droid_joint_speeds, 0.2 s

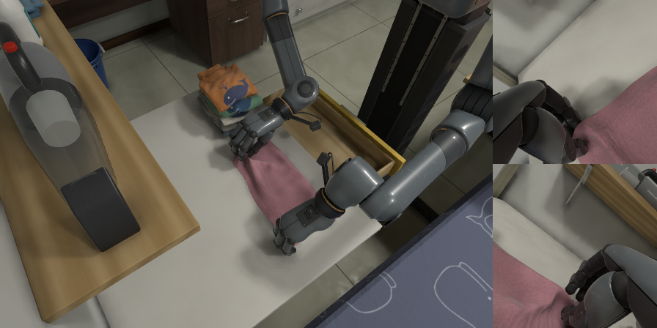R joints 37 29 -89 82 -34 -69 118, 562 -22 766, 53 -2 -85, 85 -5 53, 15, tips 17 31 123, 25 63 125, 6 63 124, -14 63 121. L joints 13 13 6 78 -157 56 163, 611 226 761, 0 -1 -100, -99 17 0, 9, tips 17 -35 123, 25 -60 124, 6 -60 124, -14 -59 121. Torso joints 688. Base. Camera 879 423 1496, -34 -47 -82, -81 58 0

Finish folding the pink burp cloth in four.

[0.01, 0.02, 0.04, 0.04, 0.10, 0.05, -0.07, 0.74, 0.000, -0.028, -0.003, 0.000, 0.018, 0.000, 0.000, 0.018, 0.001, 0.002, 0.018, 0.000, 0.01, 0.00, 0.00, -0.01, 0.00, 0.00, 0.00, 0.81, 0.000, 0.018, 0.000, 0.002, -0.012, -0.001, 0.000, -0.015, 0.000, -0.001, -0.016, 0.000, 0.000, 0.000, 0.000, 0.00]
